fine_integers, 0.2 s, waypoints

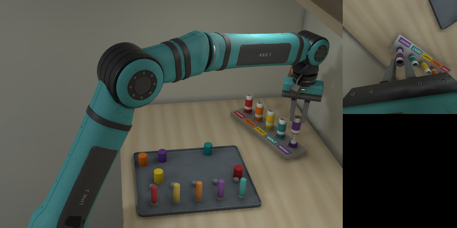R 725 507 126, 0 0 -100, -98 18 0, 21. Camera 486 -692 823, -10 86 -51, 99 12 0
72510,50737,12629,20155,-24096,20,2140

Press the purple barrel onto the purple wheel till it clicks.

72509,50741,8629,20152,-24094,17,1643
